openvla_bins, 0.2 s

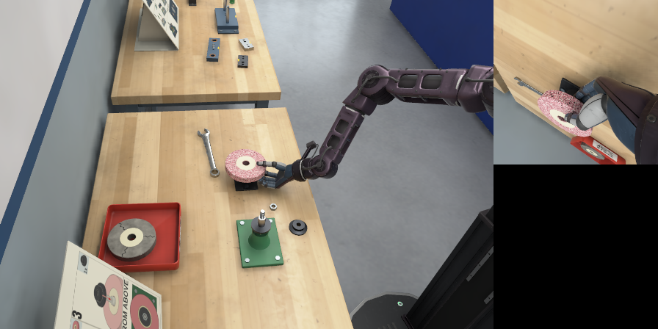R 37 9 1242, -96 -29 4, -16 64 76, 14, tips 14 25 104, 18 52 105, 4 52 105, -11 52 102, -23 50 92. Base. Camera 940, 5 -71 -71

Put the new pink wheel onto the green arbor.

129 119 116 128 127 130 1 128 128 128 128 128 128 128 128 128 128 128 128 128 128 128 128 128 128
